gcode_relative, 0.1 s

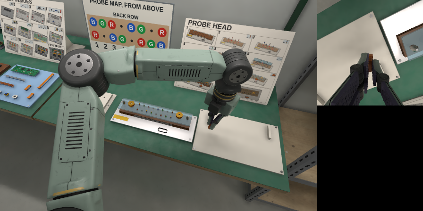R 680 -194 87, 1 0 -100, 43 90 0, 5. Base. Camera 280 -122 621, 60 20 -77, 30 -95 -1

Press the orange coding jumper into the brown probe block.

G91 G1 X-4.3 Y16.3 Z4.6 A0.4 B-0.2 C-6.0 S0.4
